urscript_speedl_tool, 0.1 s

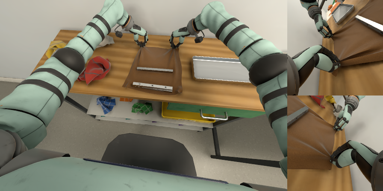R 157 432 496, -2 100 1, -87 -3 49, 0, tips 13 35 102, 17 46 104, 3 45 103. L -22 433 515, 3 100 0, -99 3 -15, 0, tips 14 -35 102, 17 -47 104, 3 -47 103. Base. Head 8 55. Camera 1313, -2 90 43, 100 2 0

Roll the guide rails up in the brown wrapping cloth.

speedl(in_tool([-0.054, 0.023, 0.005, -0.02, -0.04, 0.48]), a=5) # right
rq_move(254) # right
set_thumb([0.000, 0.000, 0.000]) # right
set_index([0.000, 0.000, 0.000]) # right
set_middle([0.000, 0.000, 0.000]) # right
speedl(in_tool([-0.028, -0.015, 0.007, 0.04, -0.08, -0.49]), a=5) # left
rq_move(253) # left
set_thumb([0.000, 0.000, 0.000]) # left
set_index([0.000, 0.000, 0.000]) # left
set_middle([0.000, 0.000, 0.000]) # left
set_base([0.000, 0.000, 0.00])
set_head([0.00, 0.00])
